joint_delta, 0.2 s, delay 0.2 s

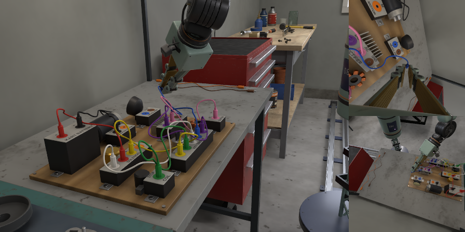R joints -17 54 104 -70 48 62, 838 6 123, 22 -66 -72, 18 -70 69, 11. Torso joints 260. Base. Camera 1008 1030 397, -17 -92 -34, -98 20 -5

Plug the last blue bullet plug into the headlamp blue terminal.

R511469523444420744489 B500500500
